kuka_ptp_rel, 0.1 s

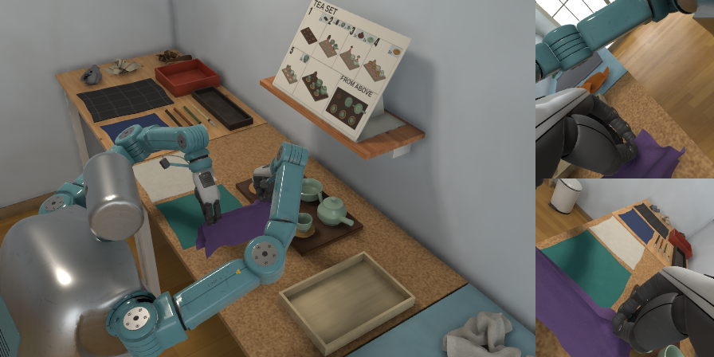R joints 126 14 -69 56 110 -87 -36, 651 -36 187, -1 -1 -100, 10 99 -1, 0, tips 14 48 121, 20 55 124, 3 51 124. L joints 127 23 -69 100 117 -78 -13, 474 -12 188, 0 1 -100, 11 99 1, 0, tips 17 -47 121, 21 -60 125, 4 -54 125. Torso joints 57. Base. Camera -63 -944 1098, 50 63 -59, 79 -62 1

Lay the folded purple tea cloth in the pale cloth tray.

R: PTP_REL {A1 0.09, A2 -0.08, A3 0.04, A4 -0.23, A5 0.01, A6 -0.12, A7 -0.09}
L: PTP_REL {A1 0.06, A2 -0.12, A3 0.02, A4 -0.08, A5 0.00, A6 -0.01, A7 0.07}
